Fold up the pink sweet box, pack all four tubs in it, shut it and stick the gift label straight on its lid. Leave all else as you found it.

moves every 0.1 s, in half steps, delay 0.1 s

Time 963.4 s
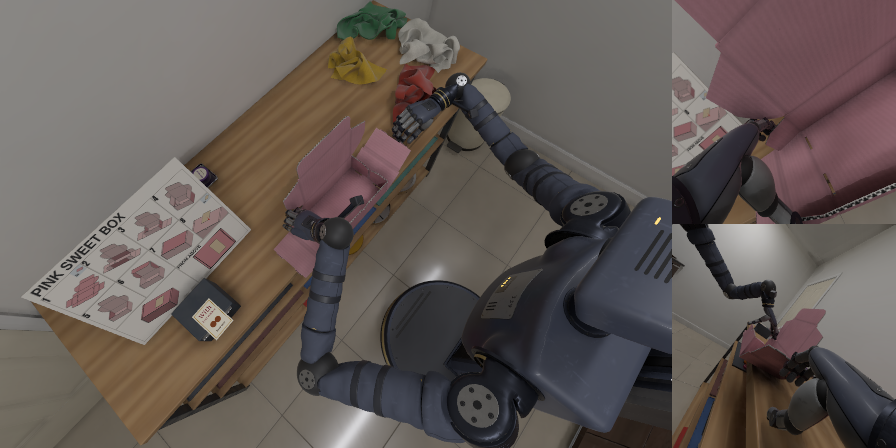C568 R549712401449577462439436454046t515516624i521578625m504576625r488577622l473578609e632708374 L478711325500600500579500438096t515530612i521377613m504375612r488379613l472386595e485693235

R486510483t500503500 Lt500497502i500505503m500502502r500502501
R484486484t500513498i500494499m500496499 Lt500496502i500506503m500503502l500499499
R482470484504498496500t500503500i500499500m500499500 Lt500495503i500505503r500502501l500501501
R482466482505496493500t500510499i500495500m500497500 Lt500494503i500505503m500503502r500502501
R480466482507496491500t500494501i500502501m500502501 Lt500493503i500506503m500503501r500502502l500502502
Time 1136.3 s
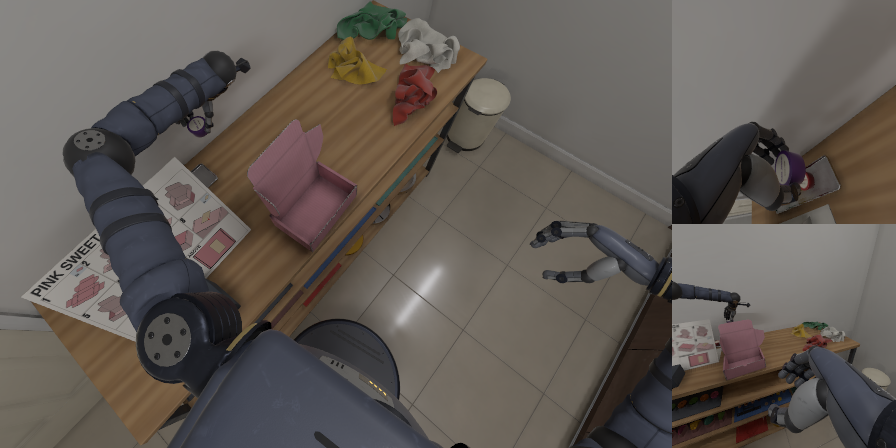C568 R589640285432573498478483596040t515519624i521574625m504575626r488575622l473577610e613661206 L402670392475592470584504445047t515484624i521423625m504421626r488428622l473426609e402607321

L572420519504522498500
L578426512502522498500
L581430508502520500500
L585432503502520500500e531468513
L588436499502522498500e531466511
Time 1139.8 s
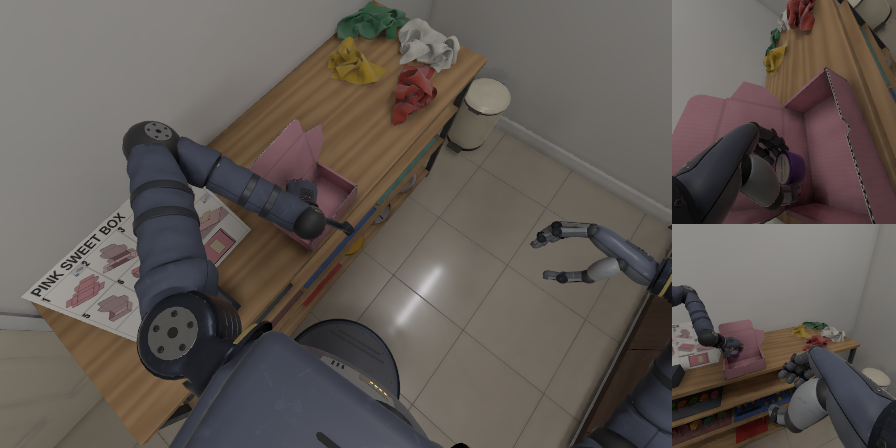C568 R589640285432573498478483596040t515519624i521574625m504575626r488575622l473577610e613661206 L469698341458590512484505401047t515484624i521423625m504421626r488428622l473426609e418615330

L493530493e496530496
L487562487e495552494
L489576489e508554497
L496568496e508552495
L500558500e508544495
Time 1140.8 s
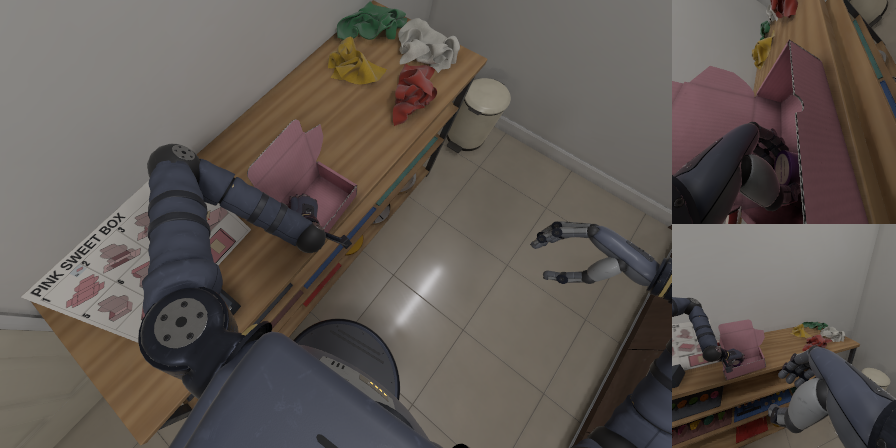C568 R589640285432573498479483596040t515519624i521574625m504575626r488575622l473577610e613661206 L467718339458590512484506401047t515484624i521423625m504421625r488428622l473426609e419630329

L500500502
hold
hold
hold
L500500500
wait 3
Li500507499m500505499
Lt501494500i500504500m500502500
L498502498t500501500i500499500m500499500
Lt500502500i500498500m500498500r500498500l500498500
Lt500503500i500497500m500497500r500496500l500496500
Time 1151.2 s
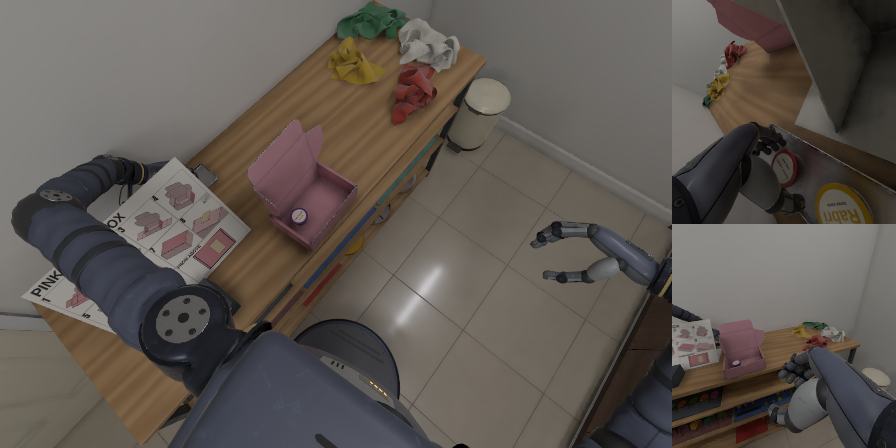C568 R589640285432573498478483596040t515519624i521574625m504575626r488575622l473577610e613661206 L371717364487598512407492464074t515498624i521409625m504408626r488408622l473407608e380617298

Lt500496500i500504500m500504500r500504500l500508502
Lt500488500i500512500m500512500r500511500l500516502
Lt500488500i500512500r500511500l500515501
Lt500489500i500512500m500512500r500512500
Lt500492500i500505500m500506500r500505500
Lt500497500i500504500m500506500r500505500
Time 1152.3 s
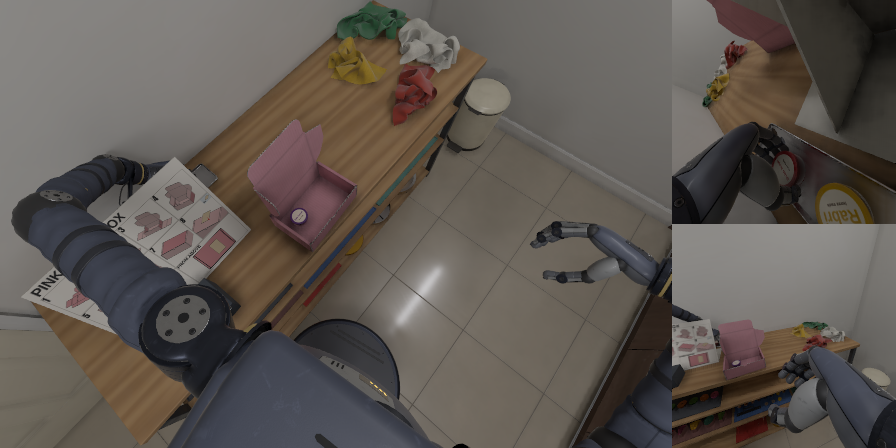C568 R589640285432573498478483596040t515519624i521574625m504575626r488575622l473577610e613661206 L371717364487598512407492464048t515485624i521423625m504421625r488427622l473425609e380617298

L502462500t501486498i500509499m500507499
L502426500
L504408504
L509406509504500498500
L516410516506498495500
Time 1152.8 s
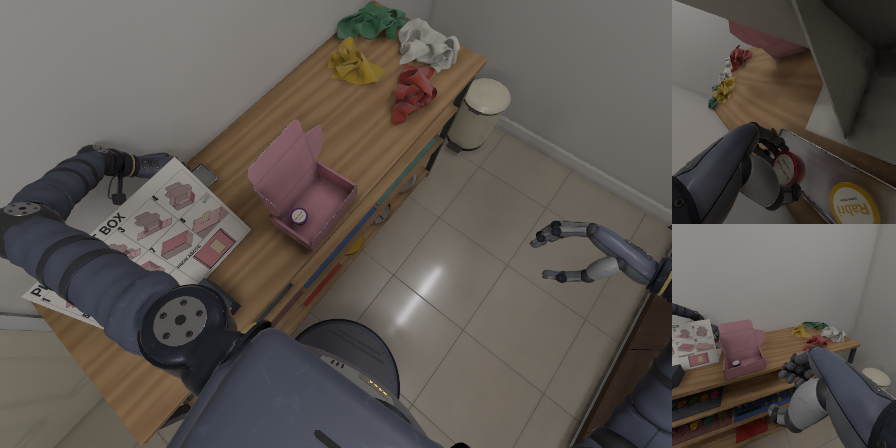C568 R589640285432573498478483596040t515519624i521574625m504575626r488575622l473577610e613661206 L371704364486598512407492464047t516485624i521424625m504422626r488429622l473428609e375613289

L521412524506498495500
L525414528508498497500
L525416528508498497500
L525416526508496495500
L529416527509496493500
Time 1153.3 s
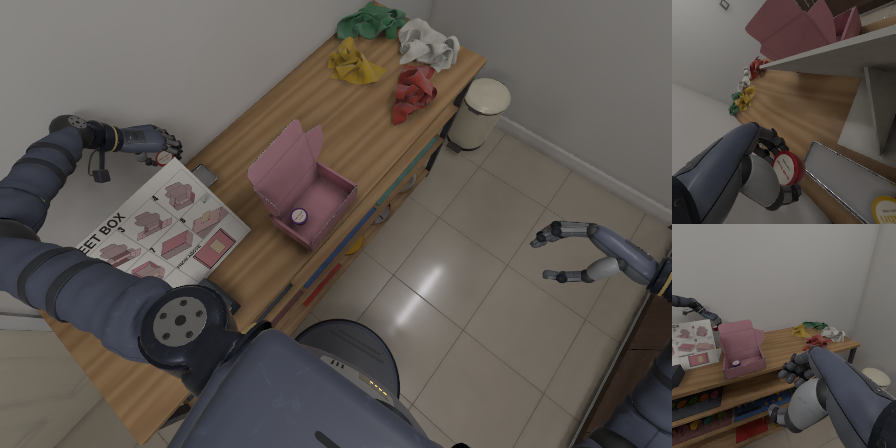C568 R589640286432573498478483596040t515519624i521574625m504575626r488575622l473577610e613661206 L376681370489598518408497462047t516485624i521424625m504422626r488429622l473428609e371609282

L532420533509494491500
L534424537509492489500
L542434542511488485500
L547442547512486479500
L554454553509484473500
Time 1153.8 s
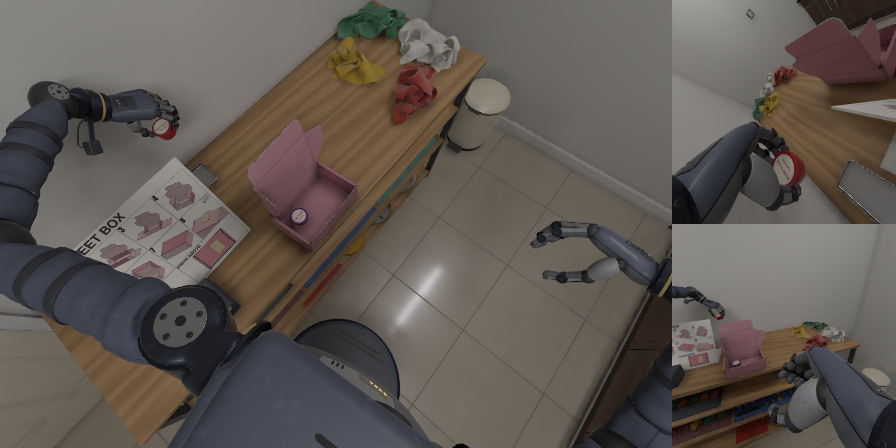C568 R589640285432573498478483596040t515519624i521574625m504575626r488575622l473577610e613661206 L386660380496596526411508456047t516485624i521424625m504422626r488429622l473428609e371608282

L556462557509484471500
L556466561509484471500
L557468563509486471500
L557468563509486471500
L554472557507488473500
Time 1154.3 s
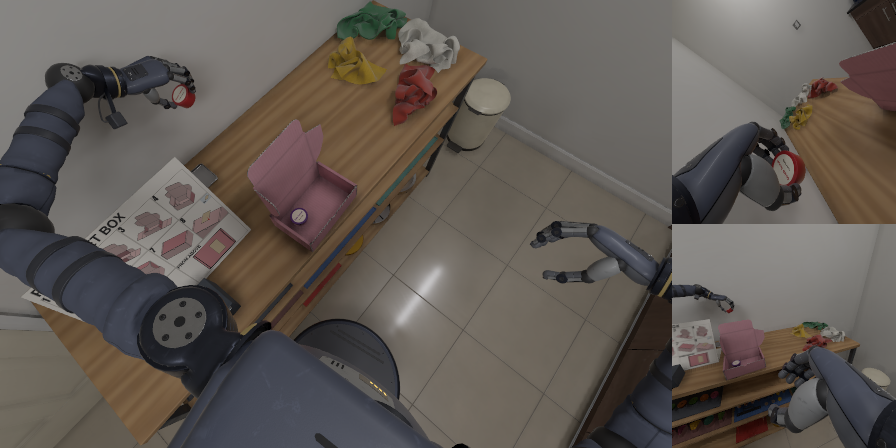C568 R589640285432573498479483596040t515519624i521574625m504575626r488575622l473577610e613661206 L401649395517592534423534445047t516485624i521424625m504422626r488429622l473428609e375610290

L534482535504492483500
hold
Lt499486498
hold
hold
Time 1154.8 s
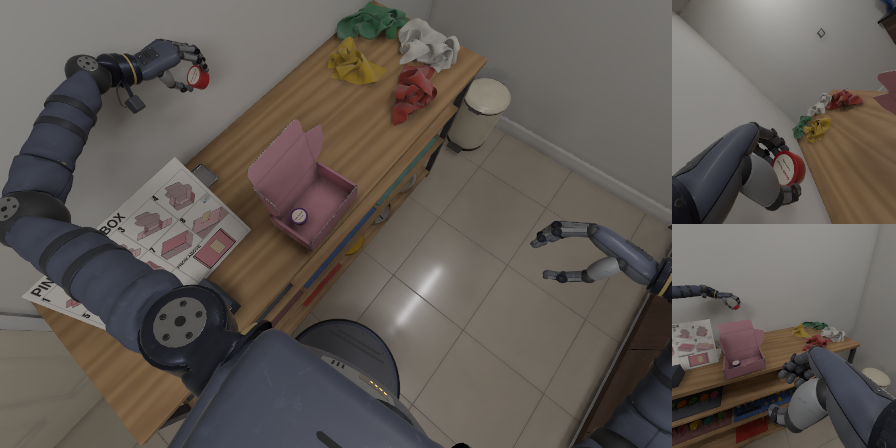C568 R589640285432573498479483596040t515519624i521574625m504575626r488575622l473577610e613661206 L409645404526588539432545442047t516485624i521424625m504422626r488429622l473428609e377612295

hold
L537488506509502493500
L571476511517504486500
L587468509520506484500
L585466505520504484500
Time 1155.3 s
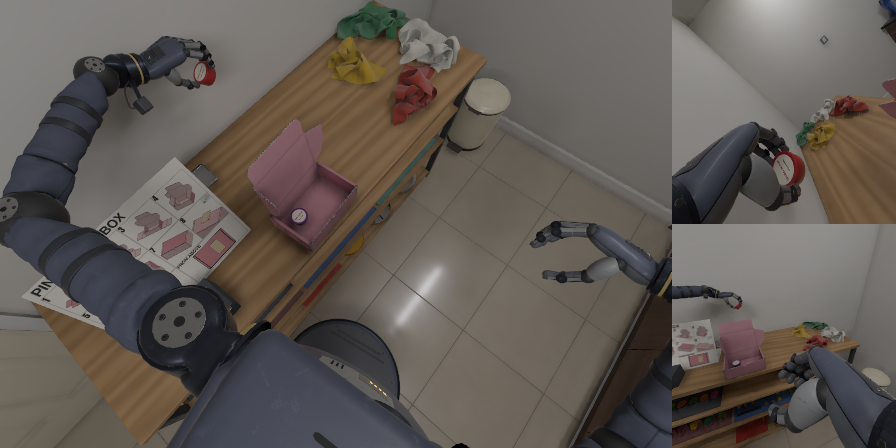C568 R589640285432573498478483596040t515519624i521574625m504575626r488575622l473577610e613661206 L416643405531585544433552446047t515485624i521424625m504422626r488429622l473428609e377612295

L584466499516502482500
L584466493514502480500
L583466489512500481500
L585468485510498483500
L586472477506498483500
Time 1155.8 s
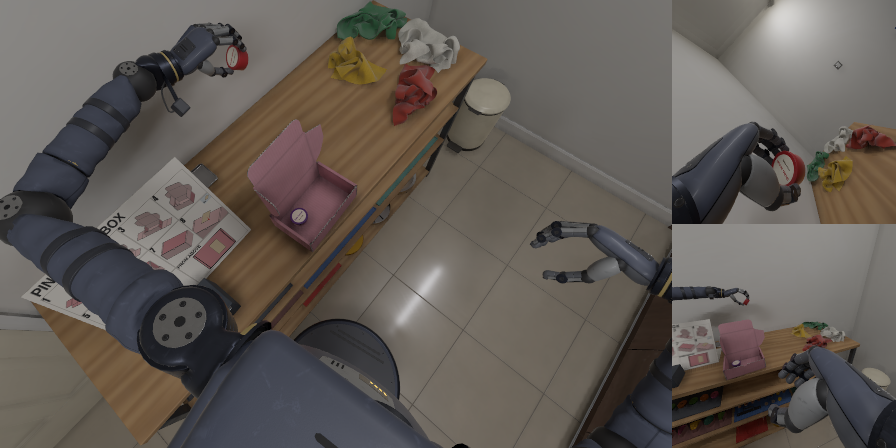C568 R589640285432573498478483596040t515519624i521574625m504575626r488575622l473577610e613661206 L439634405544571554442569456047t515485624i521424625m504422626r488429622l473428609e378612296

L586476471504498483500t501485498
L583482465501498486500
L578488460497498488500
L562494461493498491500
L545500467493498495500
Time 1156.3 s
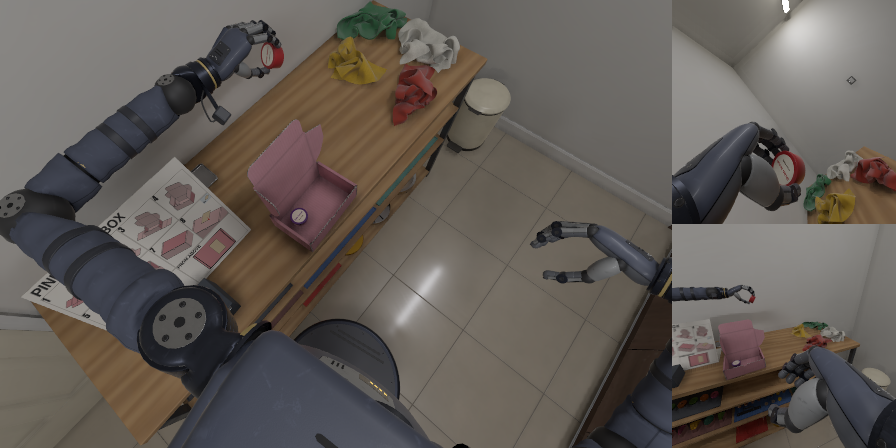C568 R589640285432573498478483596040t515519624i521574625m504575626r488575622l473577610e613661206 L462628397552564557453577457047t515485624i521424625m504422626r488429622l473428609e378612296

L537502472494500499500
L537502470494500499500
L546508455490500501500
L554516440484502504500
L557522430482504506500
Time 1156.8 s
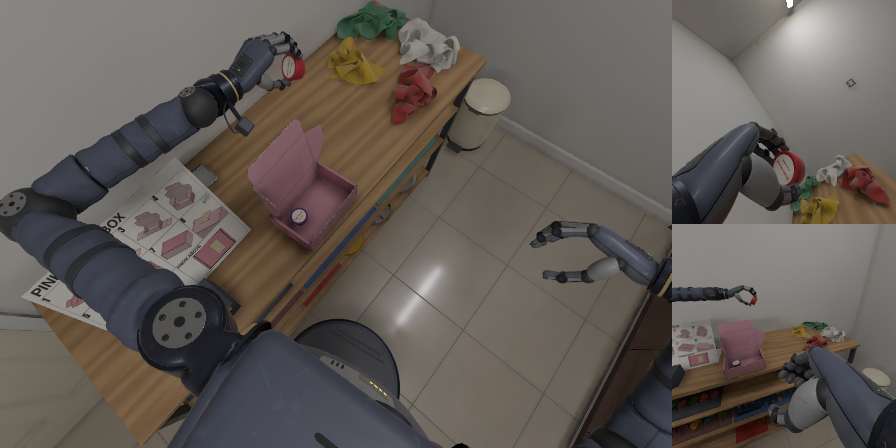C568 R589640286432573498478483596040t515519624i521574625m504575626r488575622l473577610e613661206 L474629388553566553456575451047t515485624i521424625m504422626r488429622l473428609e379612297

L553526426483504508500
L547526425483506510500
L539522428483508512500
L523514453489506509500
hold
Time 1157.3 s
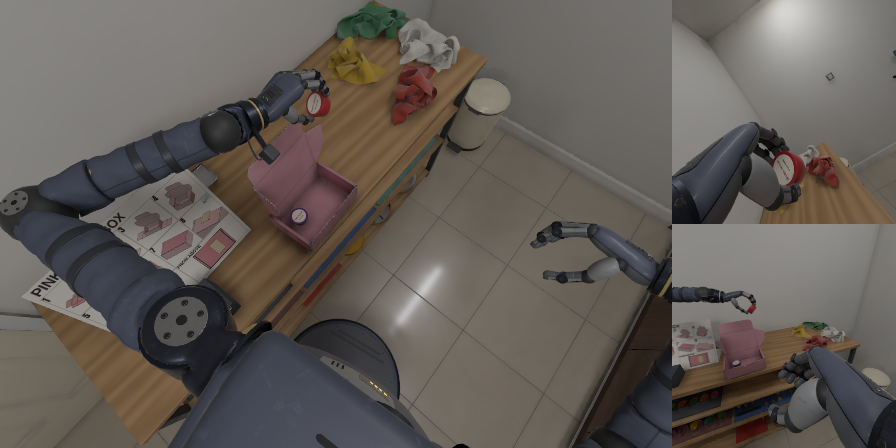C568 R589640285432573498478483596040t515519624i521574625m504575626r488575622l473577610e613661206 L487636369549578539448562442047t515485624i521424625m504422626r488429622l473428609e379612298

L500500498
hold
L500504498498498500500
L511530487493496511500
L522558476486492522500
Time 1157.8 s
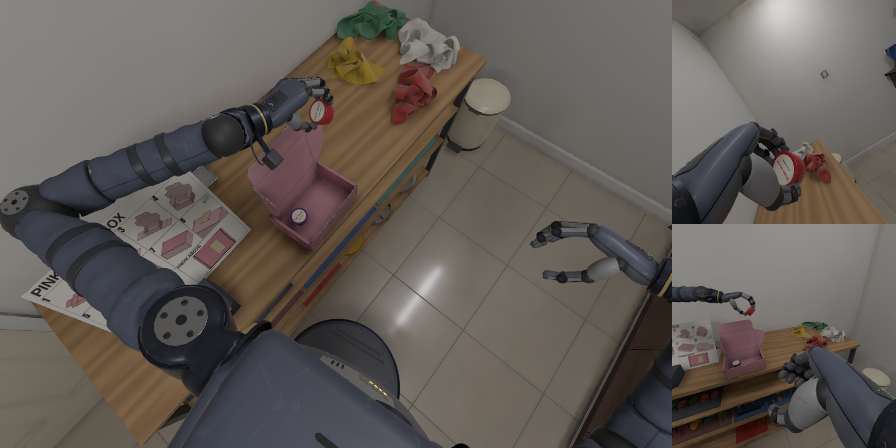C568 R589640285432573498478483596040t515519624i521574625m504575626r488575622l473577610e613661206 L488637366548580537447560440047t515485624i521424625m504422626r488429622l473428609e379612298

L525572471483490528500
L523574471483490530500
L521574470483492530500
L517574472483492530500
L511574475481490530500
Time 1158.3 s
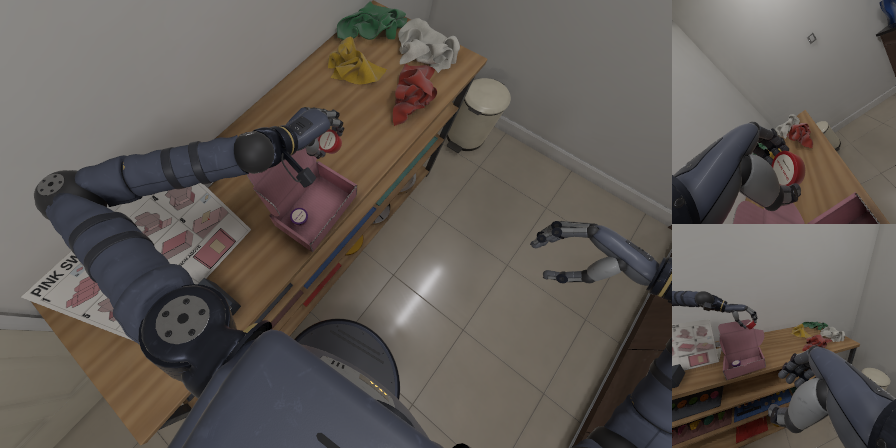C568 R589640285432573498479483596040t515519624i521574625m504575626r488575622l473577610e613661206 L493655359525593527440537429047t515485624i521424625m504422626r488429622l473428609e387617308

L508574477481490528500
L504574479483490528500t502485498e548518537
L500576480483490528500
L498582482483492528500
L496592484485492526500
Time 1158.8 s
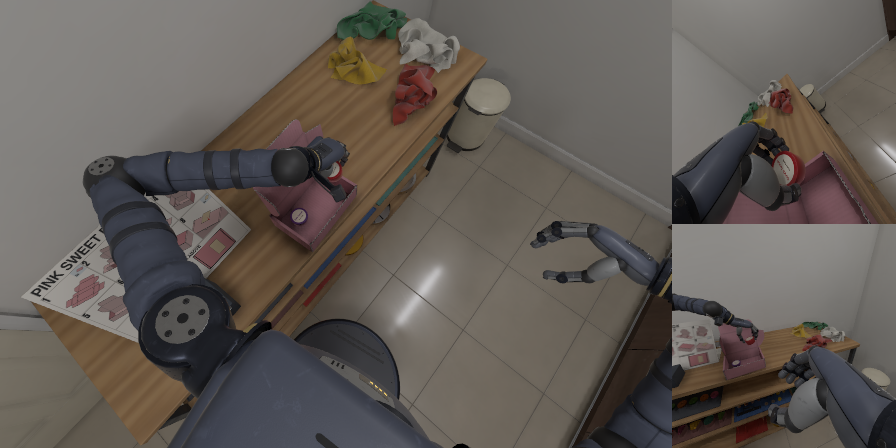C568 R589640285432573498478483596040t515519624i521574625m504575626r488575622l473577610e613661205 L493676352497599512441508420047t516485624i521424625m504422626r488429622l473428609e399623318

L495596492490494517500
L496590498495498509500
L496556500
hold
hold
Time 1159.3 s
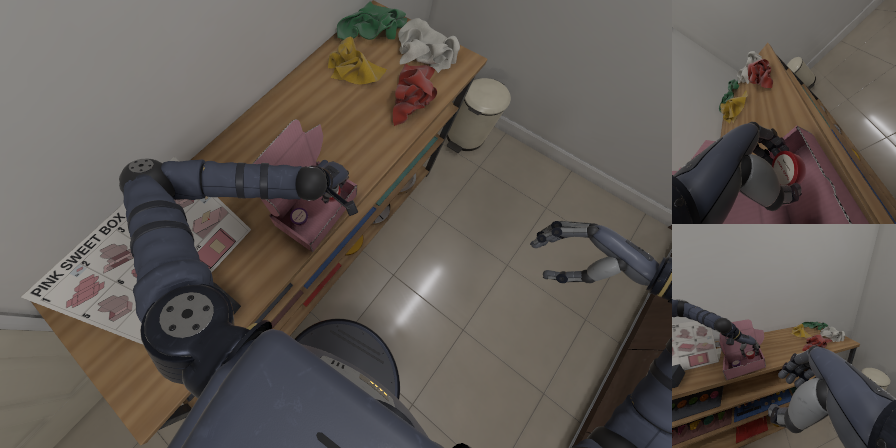C568 R589640286432573498479483596040t515519624i521574625m504575626r488575622l473577610e613661205 L492698350483599503444493417047t516485625i521424625m504422626r488430622l473428609e406632321

hold
hold
L500500500
L500516500
L498546498500498500500t500485497
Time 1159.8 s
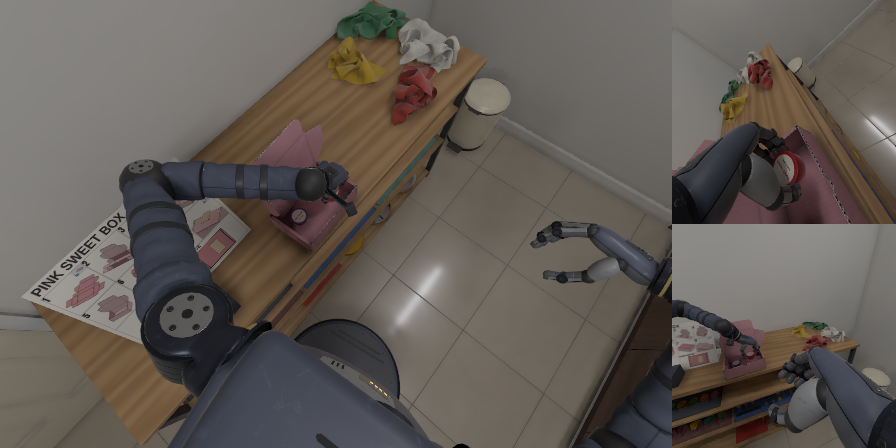C568 R589640285432573498479483596040t515519624i521574625m504575626r488575622l473577610e613661205 L492699350484599503444494417047t516485625i521424625m504422626r488430622l473428609e406632321

L498566498e512522501
L500566500e516520502
L500556500
L500548498
L500534498
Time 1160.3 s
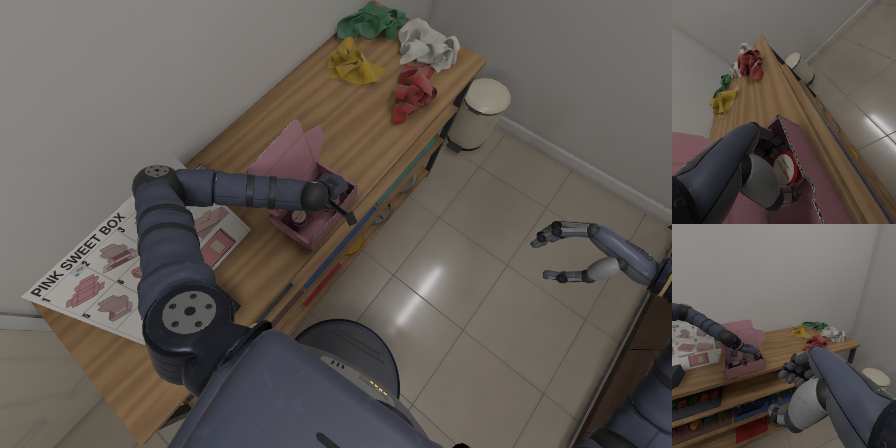C568 R589640286432573498478483596040t515519624i521574625m504575626r488575622l473577610e613661206 L492714350484599503445493417047t516485624i521424625m504422626r488430622l473428609e409637321

hold
L500502500
Lt499486498
hold
hold
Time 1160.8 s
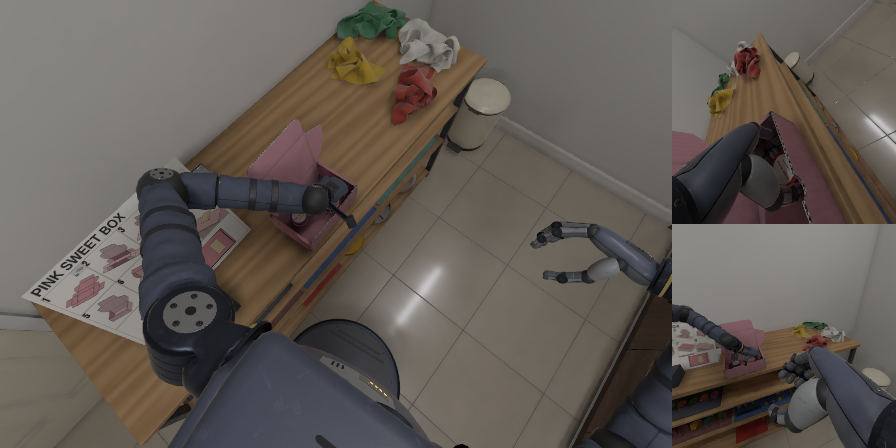C568 R589640285432573498479483596040t515519624i521574625m504575626r488575622l473577610e613661205 L492717350484599503445493417047t516485624i521424625m504422626r488430622l473428609e410639321

L500500500t500489499i500506500m500505499
L500492500t500496500i500502500m500502500
L500454502t500501500i500499500m500499500r500499500l500499500
L502414502t500502500i500498500m500498500r500497500l500497500
L508394503t500503500i500496500m500496500r500496500l500496500
L514394503502500500500t500504500i500496500m500496500r500495500l500495500
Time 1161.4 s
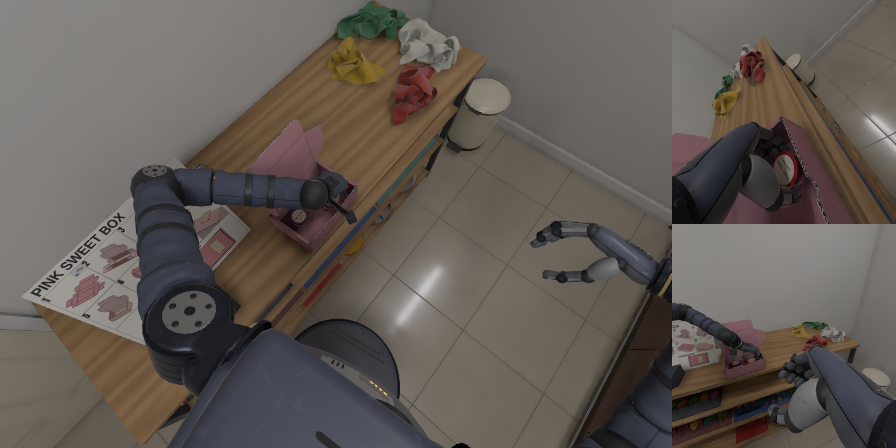C568 R589640286432573498478483596040t515519624i521574625m504575626r488575622l473577610e613661206 L492708350484599503445494417050t515487624i522422625m504421626r488429622l473427609e408635321

L513394507505502493500t500506500i500493500m500494500r500486500l500487500e490458505
L509396511509506485500t500504500
L501400514512508479500m500497499
L495406513515508474500l500498500
L493412513517510470500i499499500
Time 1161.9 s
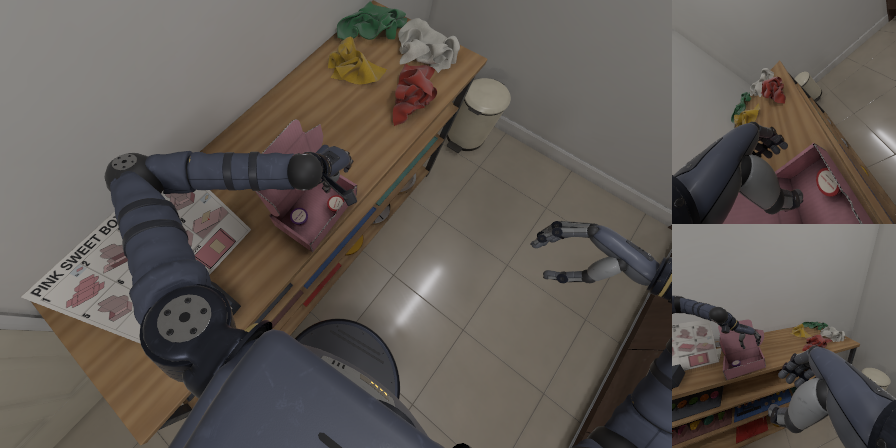C568 R590640286432573498479483596040t515519624i521574625m504575626r488575622l473577610e613661206 L495680353493599510442504419063t515492624i522415626m504414626r488414622l473412609e403625320

L492416517519510470500
L488420519519510470500
L486422522517510472500
L481422526517510472500
L477422530519510470500
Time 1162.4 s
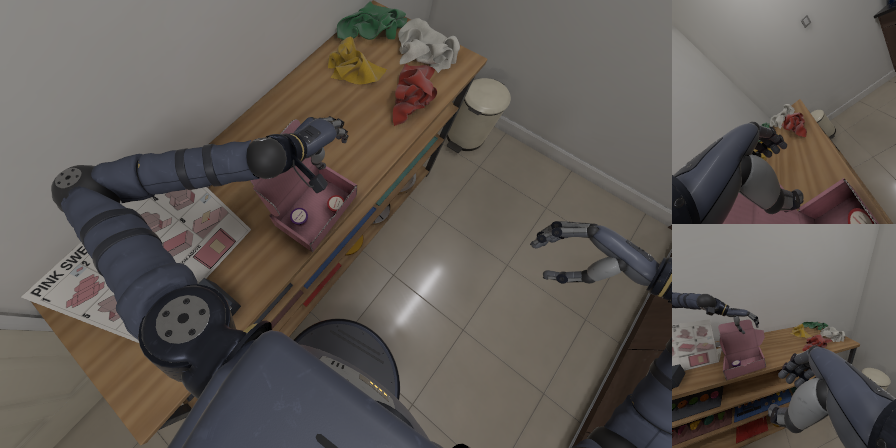C568 R589640285432573498478483596040t515519624i521574625m504575626r488575622l473577610e613661206 L493657358521594526440533427064t515492624i521414626m504414625r488413622l473412609e389618310

L471424535519508470500
L470426541519508472500
L463434554519504474500
L459444569522500478500
L452456577520498482500
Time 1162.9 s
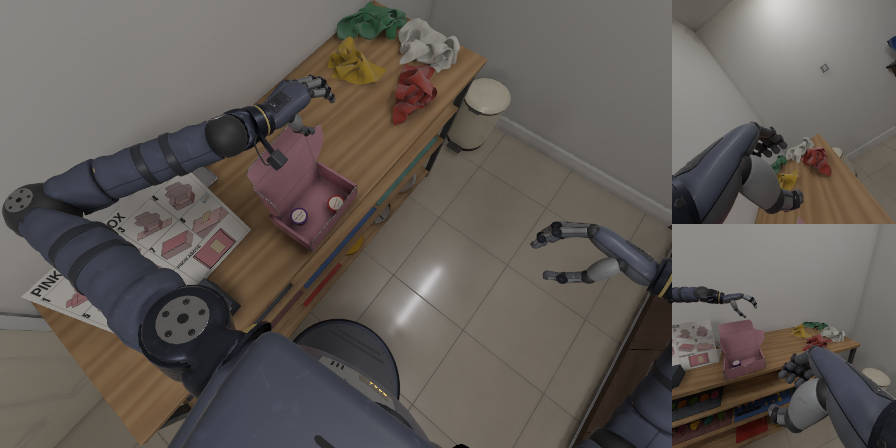C568 R589640285432573498479483596040t515519624i521574625m504575626r488575622l473577610e613661206 L486637369546580539447560440064t515492624i521414626m504414625r488413622l473412609e380613299

L448466582519496486500
L440474581519496492500
L437480571518498496500
L451486547512498499500
L472492523
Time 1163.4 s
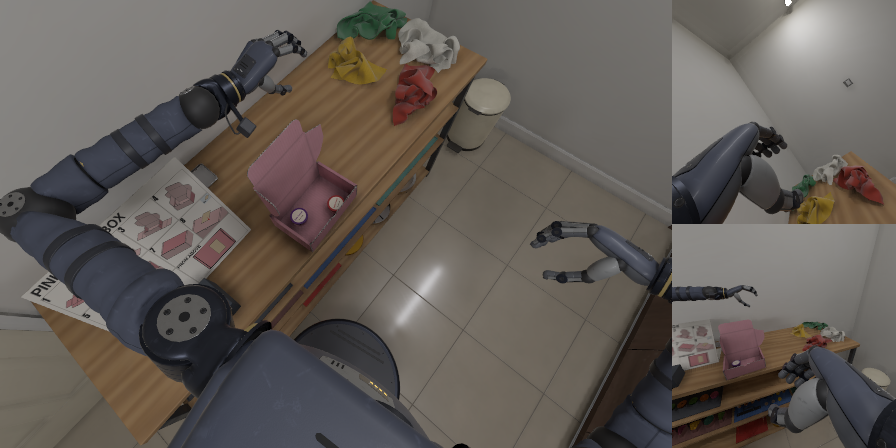C568 R589640285432573498479483596040t515519624i521574625m504575626r488575622l473577610e613661206 L472628389553566553455575451064t515492624i521414626m504414625r488413622l473412609e379612297

L487494509502500502500
L493496507502500502500e500496500
L491498509e500496500
Re502498498 L489498509500502502500e502486502
L489500509502502502500e500490498
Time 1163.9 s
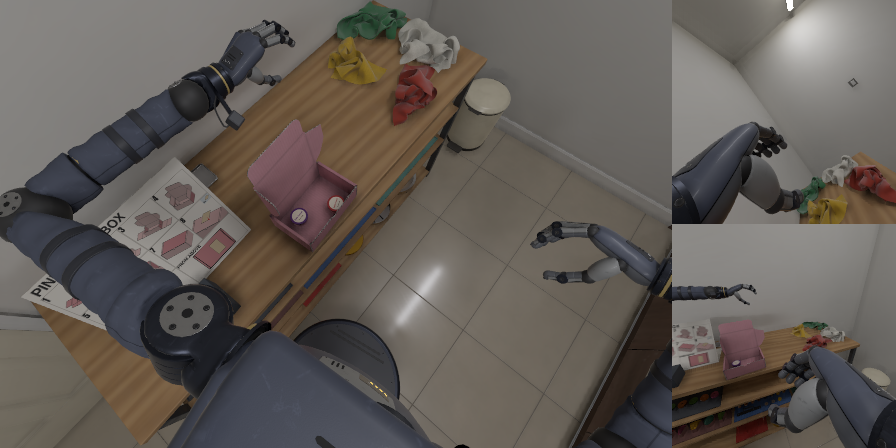C568 R589640285432573498478483596040t515519624i521574625m504575626r488575622l473577610e613661205 L467626393552564556455577454064t515492624i521414626m504414625r488413622l473412609e378611296

Re502502500 L489500509e502486502
L489498509
L491498507502500502500
L489496507
L489500507
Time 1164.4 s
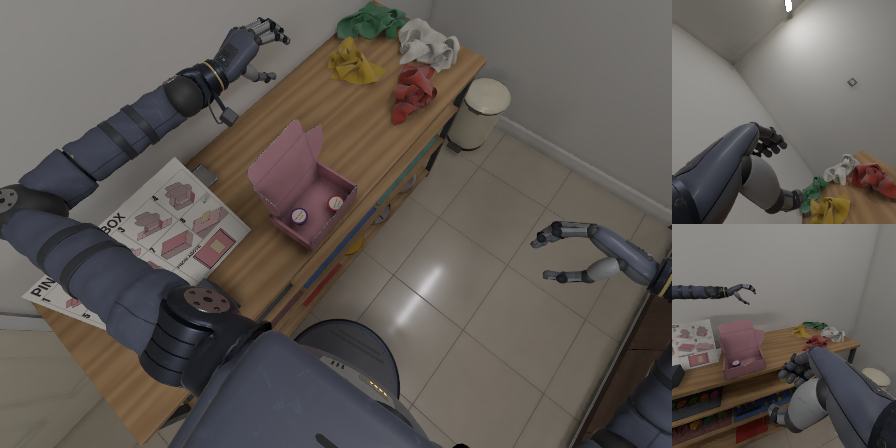C568 R589640285432573498479483596040t515519624i521574625m504575626r488575622l473577610e613661205 L464626396552564556454577455064t515492624i521414626m504414625r488413622l473412609e379608296

L489500509502500500500
L489500509
L487500509502502502500
L462506518503502506500
L429512531503504512500
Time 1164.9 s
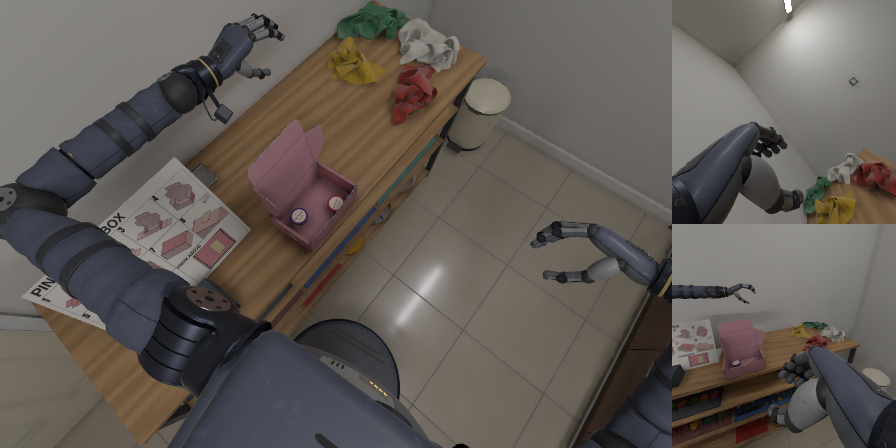C568 R589640285432573498479483596040t515519624i521574625m504575626r488575622l473577610e613661205 L461626398552563557453577457064t515492624i521414626m504414625r488413622l473412609e379608297

L407520534500504516500
L402530528494502519500
L404532520490502519500
L405536514488500521500
L406538506484498522500
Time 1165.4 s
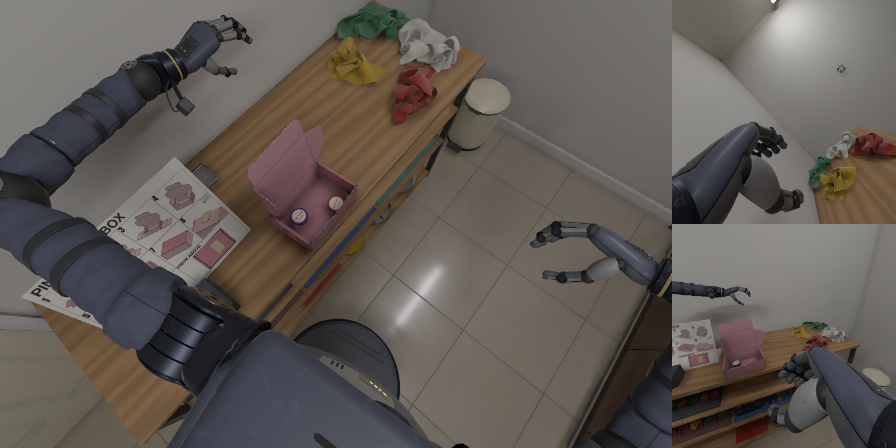C568 R589640285432573498479483596040t515519624i521574625m504575626r488575622l473577610e613661205 L438633405544572554442569456064t515492624i521414626m504414625r488413622l473412609e380598297

L405538500480498520500
L405538496478496520500
L409536491478494518500
L439524492485496514500
L476510496
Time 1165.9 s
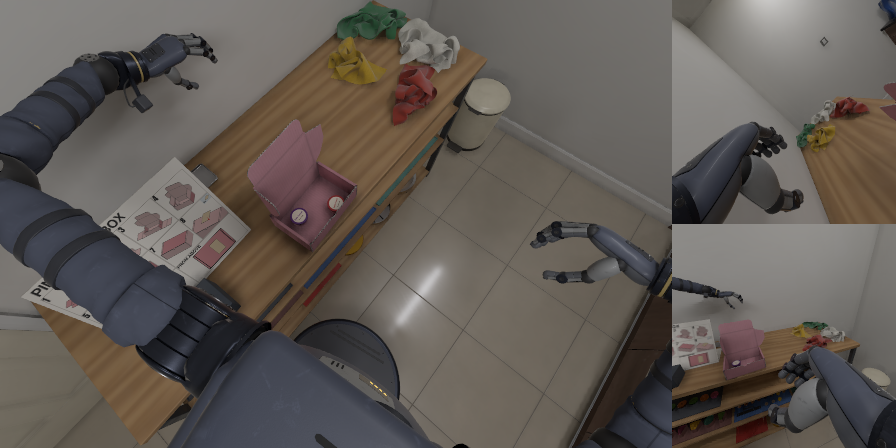C568 R589640285432573498479483596040t515519624i521574625m504575626r488575622l473577610e613661205 L412643404529587541433549444064t515492624i521414626m504414625r488413622l473412609e383590299

hold
hold
L479508474497504510500t500502500i500498500m500498500r500498500l500497499
L455516448492508523500t500505500i500494500m500495500r500495500l500495498
L445518435493510527500
